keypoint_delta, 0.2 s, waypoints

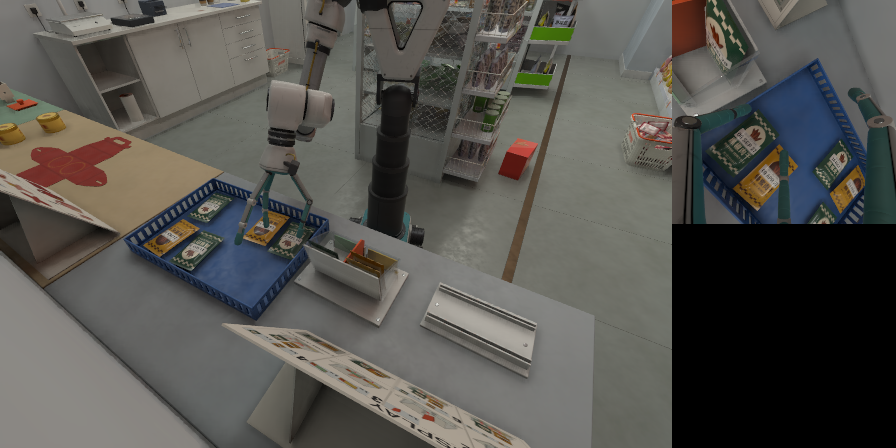R -166 513 543, -18 90 -39, -98 -17 6, 132, tips 0 -63 199, 95 55 195, -38 22 199. Base. Camera 617, -2 68 74, 100 3 0

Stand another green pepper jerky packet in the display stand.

R490505496507502512506509509t500500500m500500500 B500500500
